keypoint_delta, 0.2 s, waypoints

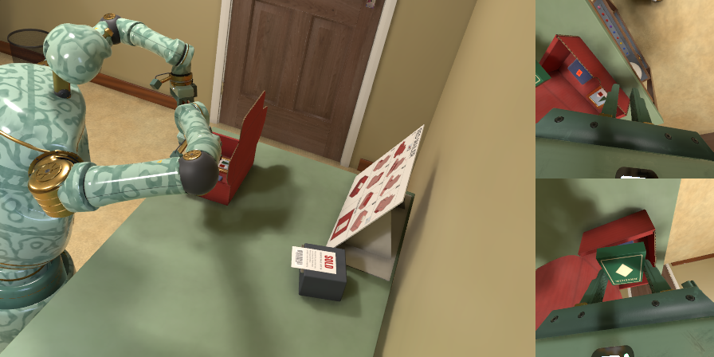R -41 933 1322, 19 87 45, -92 0 39, 61. L -127 933 1507, 12 98 -17, -36 20 91, 21. Base. Camera 1830, 9 59 80, 99 -15 0

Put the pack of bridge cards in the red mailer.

R522507560487500509513500495 L500500500500500500500500500 B500500500
